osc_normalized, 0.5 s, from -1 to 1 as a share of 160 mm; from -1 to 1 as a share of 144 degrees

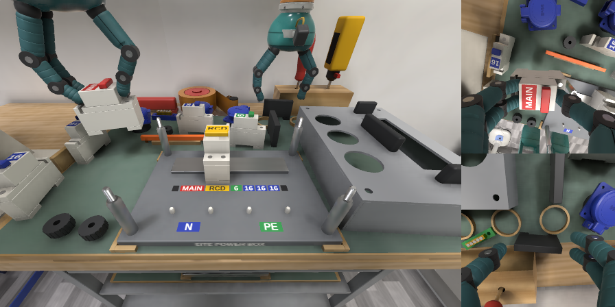R 606 -119 82, 0 0 -100, 1 100 0, 80, tips 0 -49 146, 12 48 146, -12 48 146. L 451 185 139, 1 0 -100, 24 -97 0, 38, tips 0 27 144, 12 -28 146, -12 -28 146. Base. Head 0 37. Camera 194 0 215, 80 0 -60, 0 -100 0

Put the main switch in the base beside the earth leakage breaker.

[0.000, 0.000, 0.000, 0.000, 0.000, 0.000, -0.28, 0.000, 0.000, 0.000, 0.000, 0.000, 0.000, 0.000, 0.000, 0.000, -0.113, -0.332, 0.179, 0.007, -0.002, -0.309, 0.64, 0.000, 0.000, 0.000, 0.000, 0.000, 0.000, 0.000, 0.000, 0.000, 0.000, 0.000, 0.000, 0.000, 0.000]
